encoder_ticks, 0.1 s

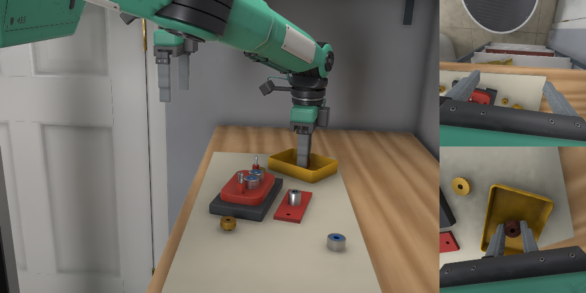R joints 72 -17 -105 49 -97 72 -105, 576 206 37, 0 0 -100, 11 99 0, 26. L joints 113 29 -135 144 73 -55 112, 313 151 181, 0 0 -100, 0 100 0, 110. Torso joints 727. Camera 621 -777 382, -21 93 -31, 97 23 1
2869,1858,856,2606,940,2863,858,26,3329,2380,507,3689,2883,1426,3327,110,727

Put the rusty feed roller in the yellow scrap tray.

2859,1853,851,2590,937,2855,850,0,3328,2380,508,3689,2883,1426,3328,110,727
